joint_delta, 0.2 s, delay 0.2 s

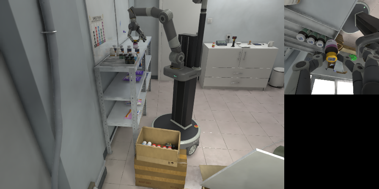R joints 6 17 -73 85 -24 143 72, 319 -326 1282, 19 39 -90, -91 40 -2, 29, tips 0 -28 176, 30 95 176, 0 25 178, -30 95 176. Torso joints 739. Base. Camera 1325 1140 1577, -53 -72 -46, -80 60 -3

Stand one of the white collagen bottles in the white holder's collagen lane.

R545538509570584458457485t500507498m500489496r500500500 B500500500
